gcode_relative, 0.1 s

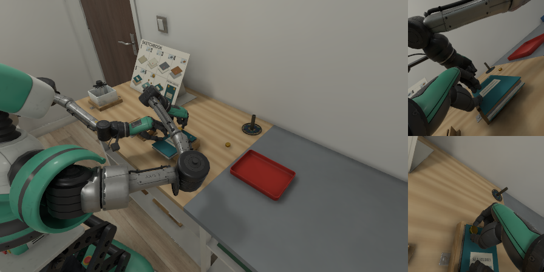R 567 -190 65, 1 -1 -100, 84 -55 1, 9, tips 10 31 124, 15 63 125, 7 45 62, -11 43 56, -22 41 51. L 480 -161 69, 49 -45 -75, -55 51 -66, 12, tips 15 -34 124, 24 -61 125, 6 -60 125, -10 -40 66, -22 -39 60. Base. Camera -67 -630 638, 69 35 -63, 44 -90 -1

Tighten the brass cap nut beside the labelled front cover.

T1 G91 G1 X0.2 Y-1.0 Z0.2 A0.0 B0.0 C0.0 S9.4
T1 M100 (index) 0.1 1.1 0.2
T2 G91 G1 X0.0 Y0.0 Z0.0 A0.0 B0.0 C0.0 S36.5
